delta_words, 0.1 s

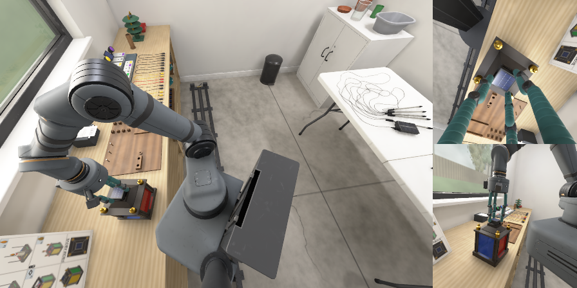R -392 620 166, 1 100 0, -25 1 -97, 56. Base. Camera 838, 0 85 53, 100 0 0

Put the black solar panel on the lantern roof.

R right 1 down 4 close 9 B500500500
